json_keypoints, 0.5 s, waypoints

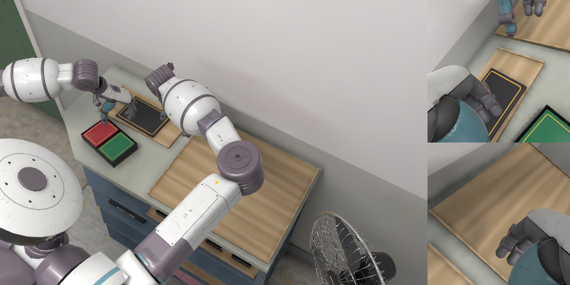R 724 133 1001, -8 36 -93, 29 -88 -37, 76, tips 22 10 153, 30 106 155, 6 106 155. L 619 332 984, -20 9 -98, -91 36 22, 75, tips 21 -10 153, 30 -106 155, 6 -106 154. Base. Camera 6 -549 2267, 47 33 -81, 61 -79 3
{"right": {"points": [733.9, 89.7, 1112.2, 710.7, 175.6, 1018.5, 738.0, 90.7, 983.1], "thumb": [21.6, 9.9, 153.3], "index": [29.7, 106.5, 154.7], "middle": [5.9, 106.1, 154.5]}, "left": {"points": [643.3, 321.6, 1100.9, 575.9, 349.7, 994.4, 662.3, 315.0, 973.3], "thumb": [21.3, -9.9, 153.1], "index": [29.7, -105.9, 154.8], "middle": [5.6, -105.8, 154.5]}, "base": [0.0, 0.0, 0.000]}

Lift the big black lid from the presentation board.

{"right": {"points": [746.7, 159.0, 1073.9, 732.0, 258.9, 993.2, 749.4, 177.1, 945.9], "thumb": [21.7, 9.7, 153.3], "index": [29.7, 106.3, 155.0], "middle": [5.9, 105.9, 154.5]}, "left": {"points": [689.5, 361.6, 1098.1, 607.5, 342.6, 1000.0, 696.2, 362.3, 969.0], "thumb": [21.5, -10.0, 153.1], "index": [29.7, -105.8, 154.8], "middle": [5.7, -106.0, 154.5]}}
